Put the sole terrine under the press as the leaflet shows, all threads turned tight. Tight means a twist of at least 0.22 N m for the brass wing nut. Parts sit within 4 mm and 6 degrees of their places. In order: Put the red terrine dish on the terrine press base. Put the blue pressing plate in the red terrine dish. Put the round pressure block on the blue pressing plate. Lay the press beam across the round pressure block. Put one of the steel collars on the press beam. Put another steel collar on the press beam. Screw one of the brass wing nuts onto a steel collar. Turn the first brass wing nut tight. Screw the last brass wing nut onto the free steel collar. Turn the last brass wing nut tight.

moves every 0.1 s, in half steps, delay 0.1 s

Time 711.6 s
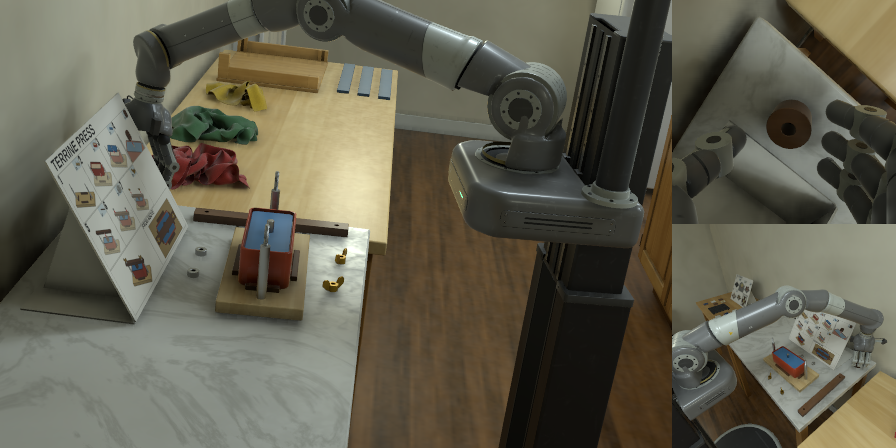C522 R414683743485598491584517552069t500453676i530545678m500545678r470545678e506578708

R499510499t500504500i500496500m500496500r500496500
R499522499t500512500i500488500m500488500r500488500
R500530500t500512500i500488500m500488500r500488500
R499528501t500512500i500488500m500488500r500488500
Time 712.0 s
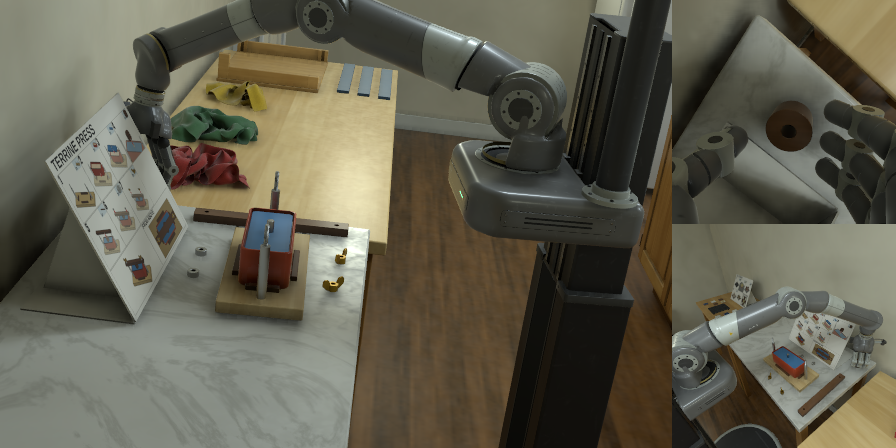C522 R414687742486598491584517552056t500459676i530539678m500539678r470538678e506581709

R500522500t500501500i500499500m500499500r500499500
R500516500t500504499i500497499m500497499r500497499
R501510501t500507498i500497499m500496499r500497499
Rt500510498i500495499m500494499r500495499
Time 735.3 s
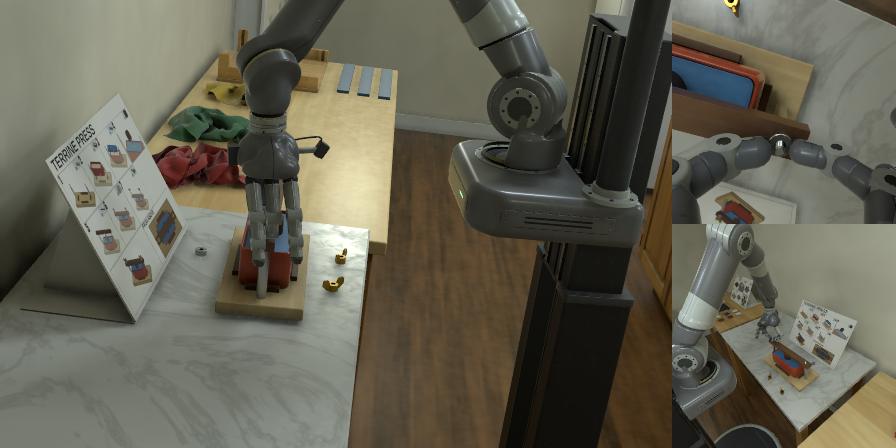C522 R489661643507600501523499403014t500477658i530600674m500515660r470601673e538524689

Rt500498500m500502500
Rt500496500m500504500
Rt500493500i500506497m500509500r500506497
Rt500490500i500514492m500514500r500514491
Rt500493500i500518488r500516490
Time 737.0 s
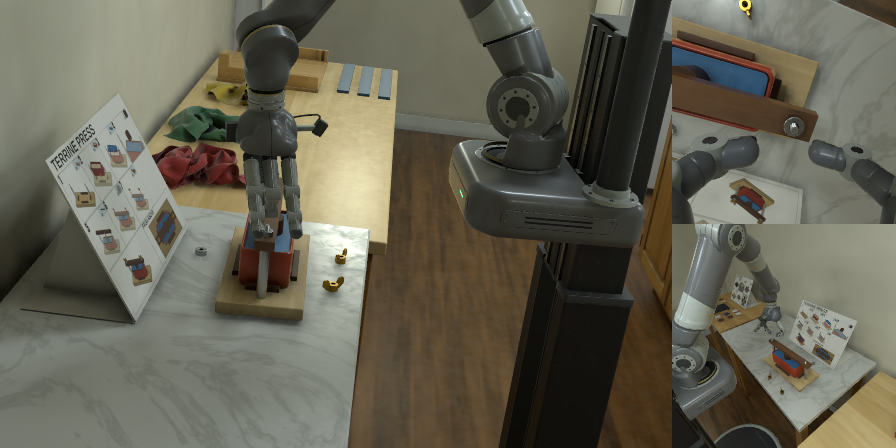C522 R485651649507600501521500402040t500468658i530620661m500530661r470625657e544521692

R439524574501508499500i500505496
R434532580500508500500i500505496
R432538582501510501500
R434544580501512501500i500503497
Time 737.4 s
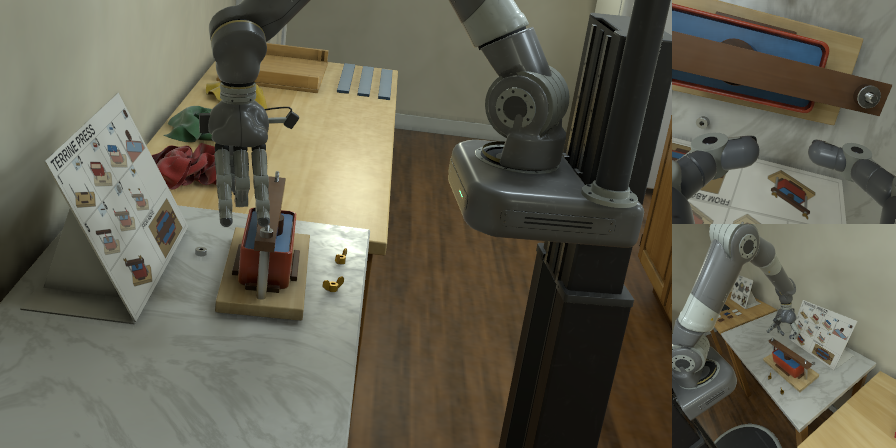C522 R471657666508600501515499401040t500468658i530622659m500530661r470625657e536529699

R439550577501510501500e460550539
R452564575500510503500
R464576570500508503500i500501499
R478582561501506501500
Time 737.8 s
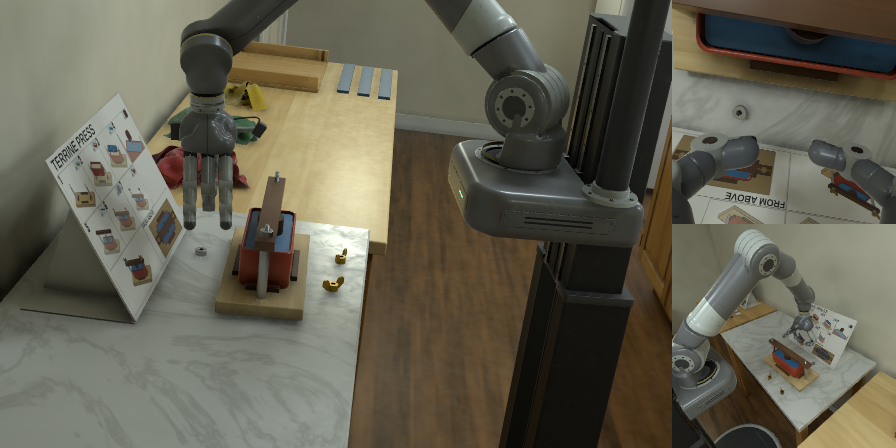C522 R459670683508600500507499400040t500468658i530624657m500530661r470625657e526542708

R487582553501504501500
R495572541500502503500
R500558530500502503500
R502538515
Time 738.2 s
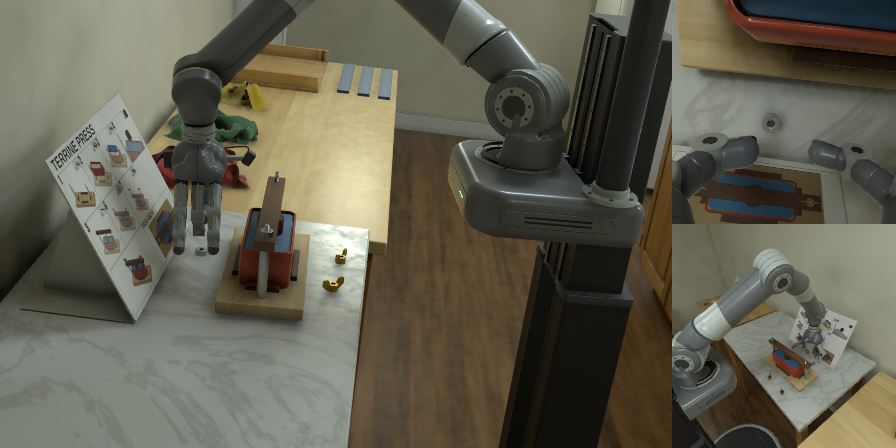C522 R456687694508600500504499400040t500467658i530624657m500530661r470625657e521552713

R502524507
R501510501
R500502500
hold
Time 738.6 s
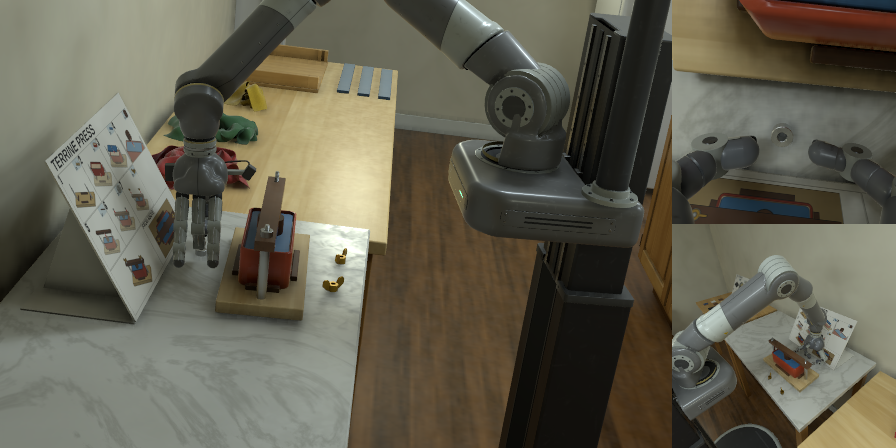C522 R457692696507600500503500400040t500467658i530624657m500530661r470625657e520553713

hold
R500512500t500505500m500494500
R500524500
R500526497t500505500
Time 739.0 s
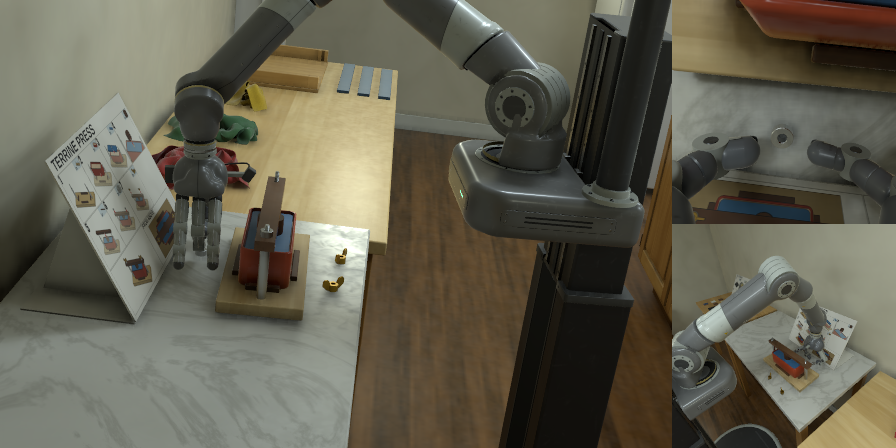C522 R457694696507600500504500400033t500470658i530624657m500527661r470625657e519555713

R500518500t500503500m500494500
R500508500t500503500m500494500
Rt500503500m500494500
Rt500504500m500494500
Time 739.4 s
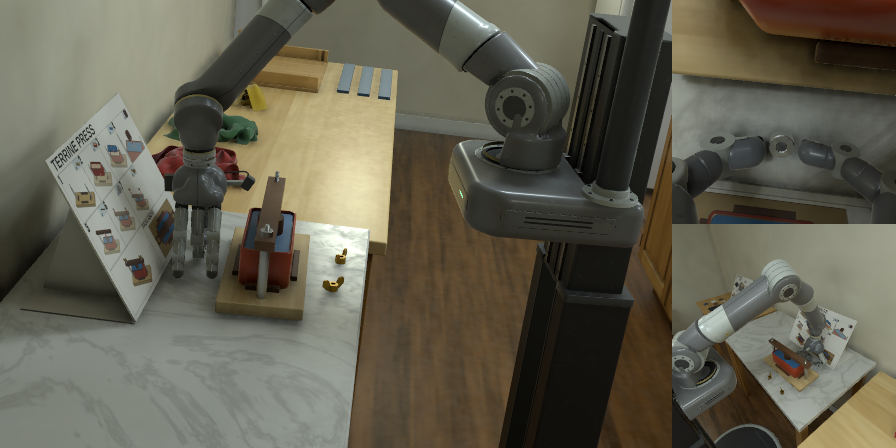C522 R457697696507600500503500400023t500474658i530624657m500520661r470625657e518557713

Rt500504500m500494500
Rt500504499m500494499
Rt500504499m500494499
Rt500500499m500498499
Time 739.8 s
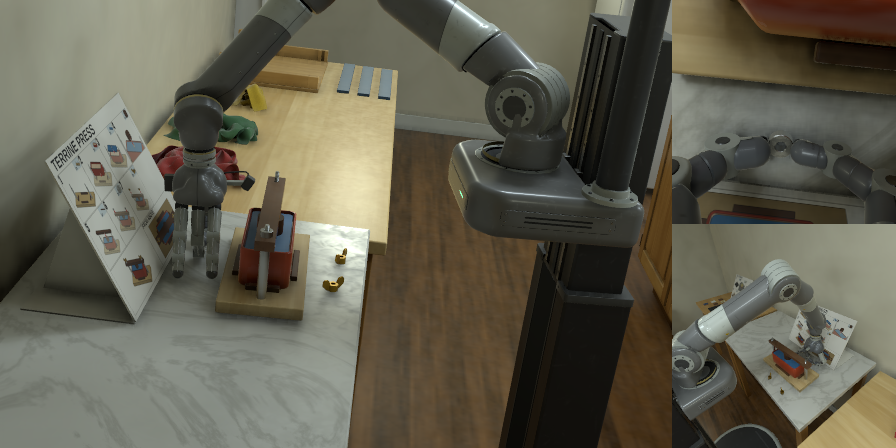C522 R457697696507600500503500400014t500477658i530624657m500515661r470625657e518556713

Rt500502499i500496504m500496498r500496504
R500498500t500502498i500493506m500495497r500493506
R501486501t500504498i500493506m500494497r500493506
R503468503i500492506r500492506
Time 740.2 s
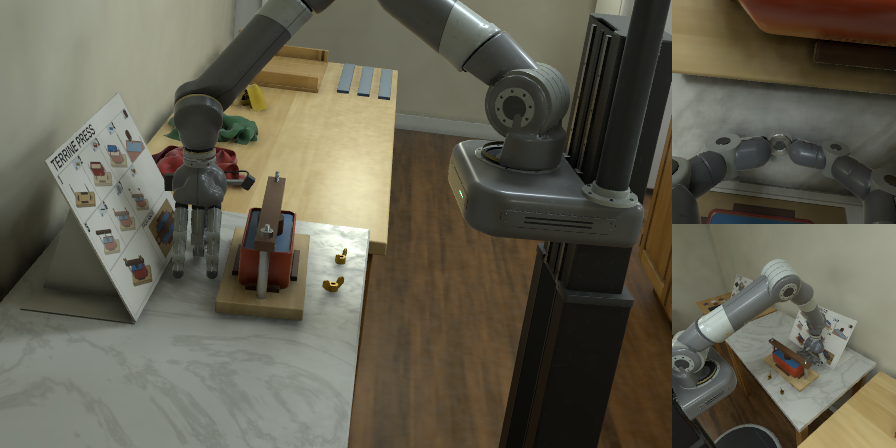C522 R457695696507600500503500400013t500477658i530619662m500514660r470619662e519556713

R509444508500504500500i500492506r500492506
R516424515500508500500i500492506r500492506
R531406519500514500500i500492505r500492505
R548400524500518500500e573424506
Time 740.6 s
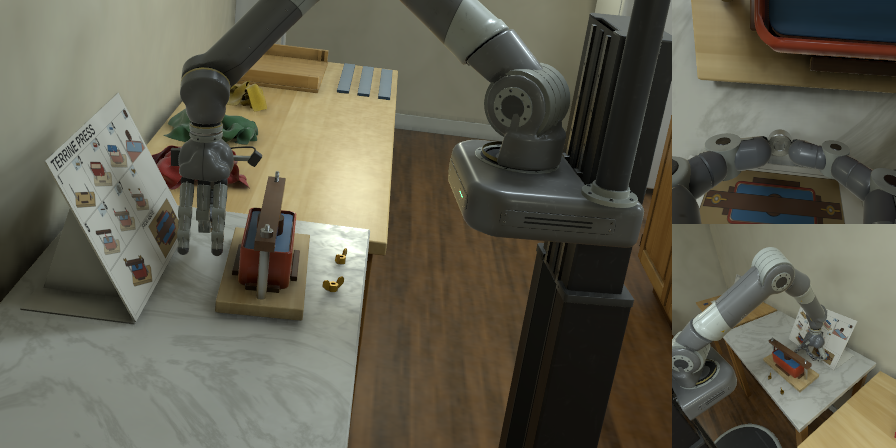C522 R461679698506600500497500400013t500477658i530610669m500514660r470610669e528543713

R568404529500520500500i500496502r500496502e585422504
R581414529499520499500i500495503r500495503
R583424531500520497500i500494503r500494503
R576434532500518497500
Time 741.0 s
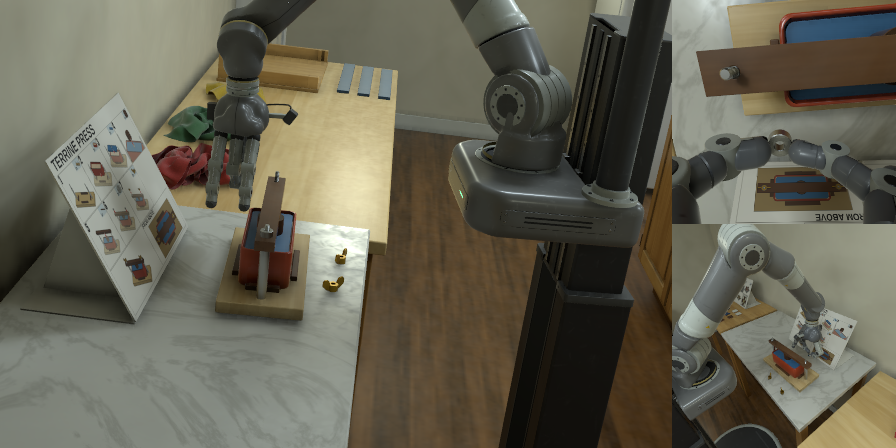C522 R477659705505600499482500402013t500477658i530603672m500514660r470603672e548526712

R563452529498512496500
R548470524498506496500
R529496515500504497500
R515512508
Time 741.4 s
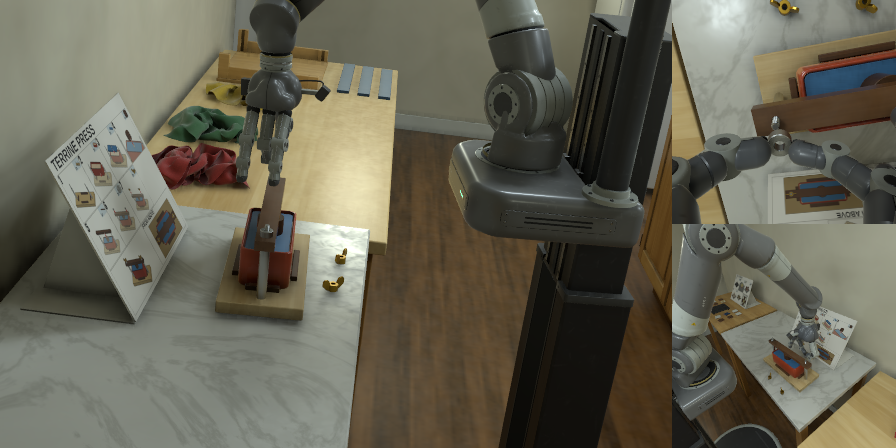C522 R488653710506600499476500403013t500477658i530600674m500514660r470600674e559519709

R506512502
hold
hold
R500502500
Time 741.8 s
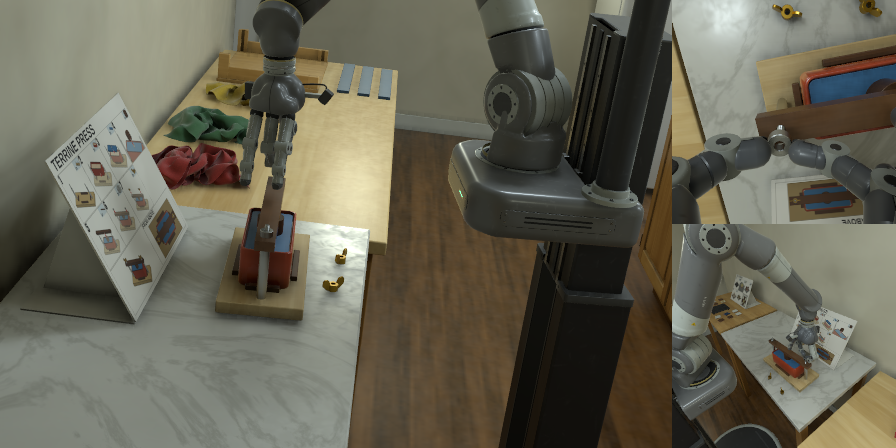C522 R489654710507600498475500403013t500477658i530600674m500514660r470600674e558520710

R499506499
R499512499
R500516500
R500522500
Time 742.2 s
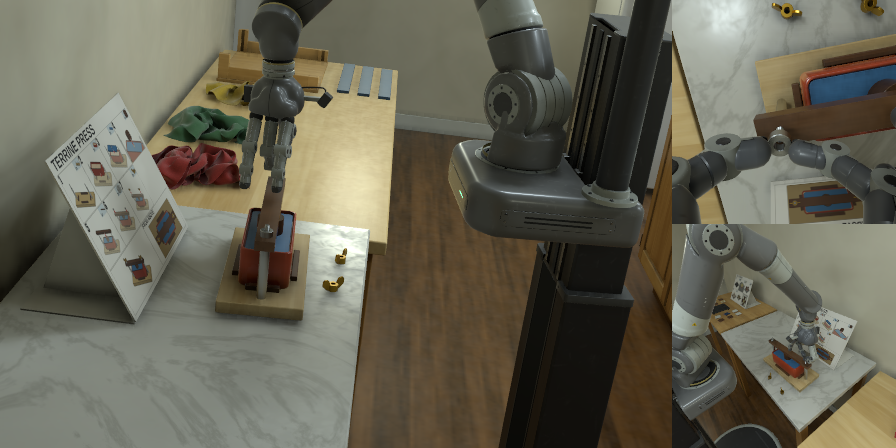C522 R489657710507600499476500403013t500477658i530600674m500514660r470600674e557521710

R500526500
R500520500
R500510500
hold
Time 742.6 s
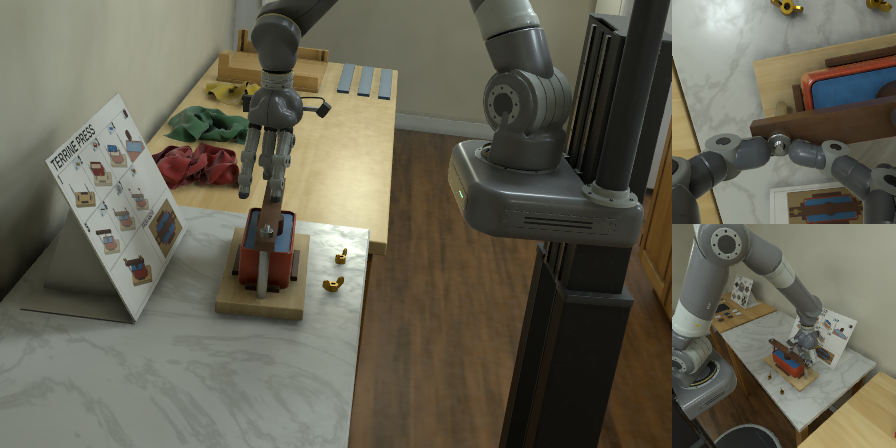C522 R489661710507600498476500403013t500477658i530601673m500514660r470600674e554522712

R500504500
hold
hold
Rt500503499m500496498
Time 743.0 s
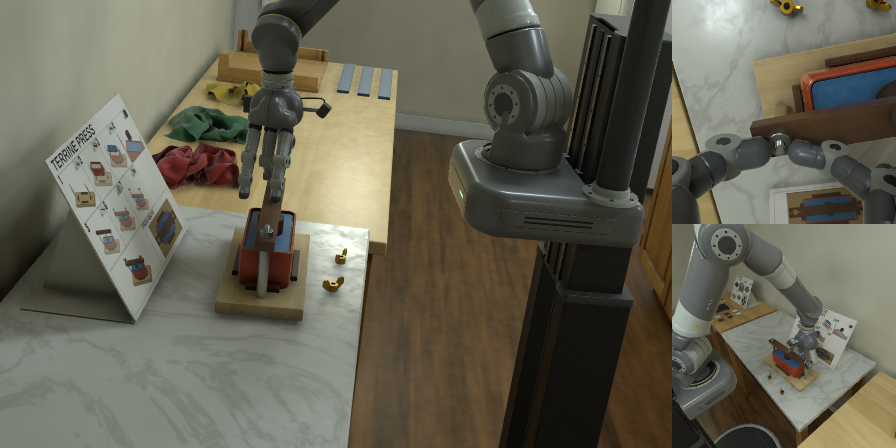C522 R489661710507600498476499403013t500478658i530601673m500514660r470600674e554523712

Rt500501500m500499500
Rt500499500i500500501m500501500
Rt500497500i500500501m500502500
Rt500496500i500499500m500504500
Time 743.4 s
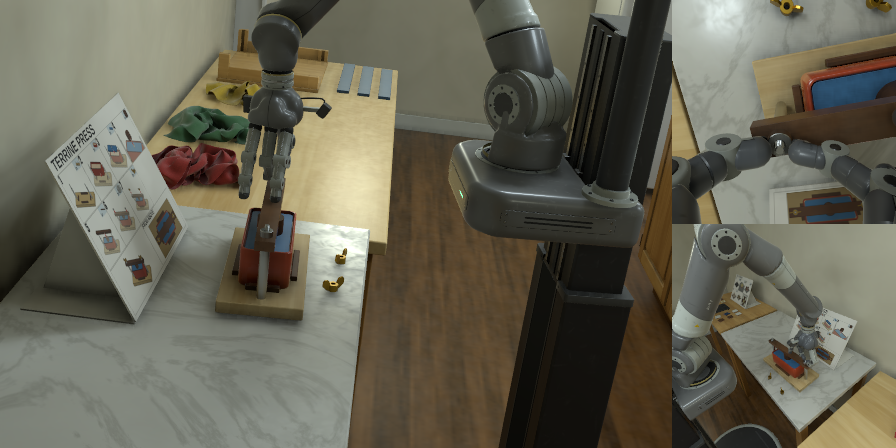C522 R489661710507600497476499403014t500477658i530602673m500514660r470600674e554523713

Rt500495500i500502499m500505500
Rt500490501i500510494m500514500r500512493
Rt500494500i500514491m500512500r500516490
Ri500515489r500516489
